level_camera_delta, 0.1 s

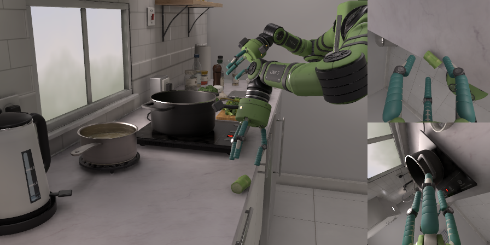R 182 201 1430, -72 60 -34, 41 77 50, 46. L 146 342 894, -27 87 -41, -51 23 83, 66. Camera 422, 0 27 96, 100 0 0

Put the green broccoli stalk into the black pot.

R500500500 L504502495497501500500
